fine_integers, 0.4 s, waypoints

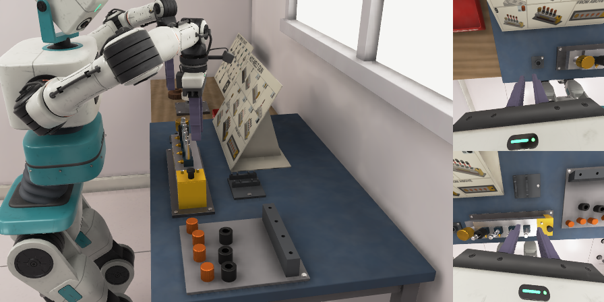R 398 -141 178, 1 1 -100, -21 -98 -1, 45. L 353 284 180, 0 0 -100, 7 -100 0, 21. Base. Camera 294 -1216 627, 15 89 -43, 99 -17 -1
39801,-14111,17779,-31136,3345,-81,4488,35299,28426,17996,31360,1041,24,2062,0,0,0

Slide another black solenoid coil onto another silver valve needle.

41610,-27173,12594,-31387,1083,-20,4888,35303,28427,17968,31375,1043,21,2062,0,3,4
